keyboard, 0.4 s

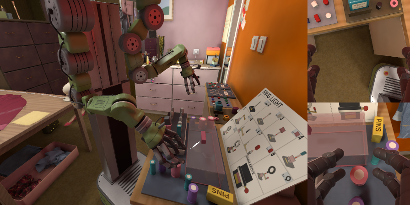R 77 387 359, 72 66 -21, -28 0 -96, 44, tips 18 -30 147, 18 30 147, -18 31 147, -18 -31 147. L 262 344 895, 39 91 -17, -46 4 -88, 126, tips 18 74 147, 18 -74 147, -18 -74 147, -18 74 147. Base. Camera 495, -1 45 89, 100 3 0

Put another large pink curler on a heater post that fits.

R> d1 f19
